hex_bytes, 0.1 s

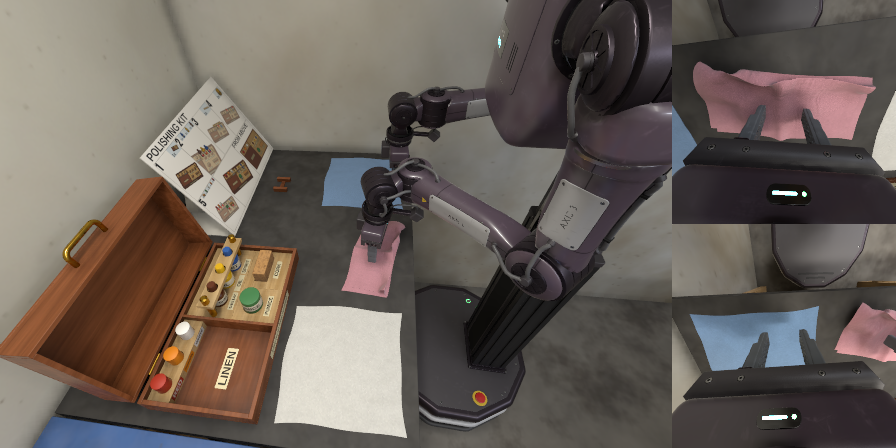R 142 616 739, 1 100 0, -9 0 -100, 43. L 67 663 514, 0 100 0, -32 0 -95, 52. Base. Camera 1508, -4 74 67, 100 5 0

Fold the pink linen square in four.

8008008008008008009B37FC8027B5800800800876800800800
